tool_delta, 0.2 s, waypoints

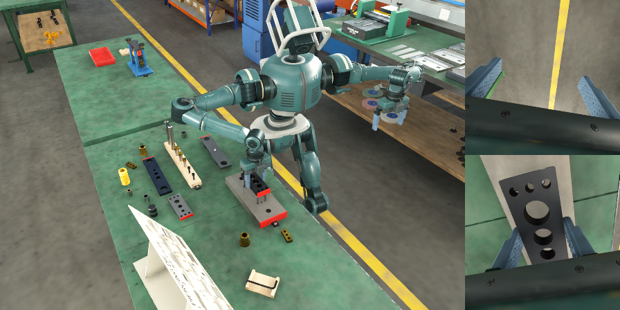R 53 974 1099, 0 100 0, 89 0 45, 56. L 607 836 1275, 0 100 -1, 96 0 29, 110. Base. Camera 1067, -2 61 80, 100 4 0

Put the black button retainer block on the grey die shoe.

R500495503500500500490 L500501500 B500500500
